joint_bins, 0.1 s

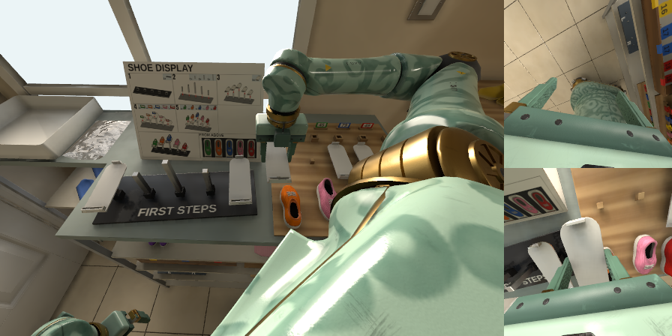R joints 128 93 -116 139 -127 112 60, 324 -368 939, 1 -1 -100, -76 -65 0, 57. L joints 7 -3 -11 106 42 -129 56, 376 166 660, 0 0 -100, 0 -100 0, 110. Torso joints 267. Base. Head -50 49. Camera 146 -60 1298, 42 -50 -76, -76 -65 0

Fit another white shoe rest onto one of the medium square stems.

127 107 128 119 138 119 141 110 128 129 127 126 127 131 127 255 130 128 128 128 128 128
